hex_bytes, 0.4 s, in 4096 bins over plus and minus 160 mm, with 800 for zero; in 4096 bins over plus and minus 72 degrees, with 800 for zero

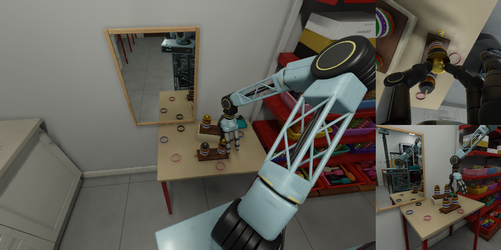R 229 786 666, 1 100 -5, 37 -5 -93, 23, tips 0 -24 175, 30 95 177, 0 22 177, -30 95 176. Base. Camera 956, 0 71 71, 100 0 0

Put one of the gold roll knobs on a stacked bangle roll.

80C7FB84B800800800F1D800800800800800800800800800800800800800800800
